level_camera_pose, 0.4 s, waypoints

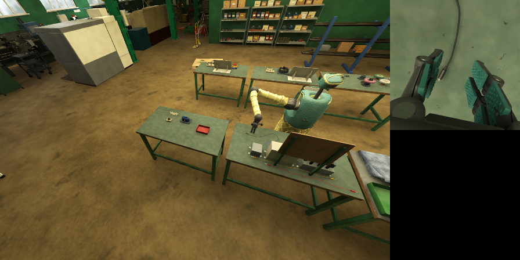R 685 1332 1196, -2 100 1, -48 0 -88, 48. Base. Camera 2300, -5 73 68, 100 6 0
R671833549498600501452500412048 B500500500

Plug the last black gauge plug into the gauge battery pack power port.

R665838556498600502435501424048
